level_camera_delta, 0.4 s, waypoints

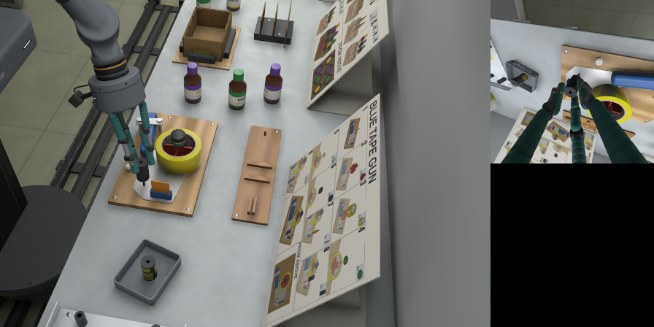R -178 806 720, 21 93 -29, -62 36 69, 30. Camera 899, 4 74 67, 100 -6 0

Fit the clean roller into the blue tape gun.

R500526500500500500470
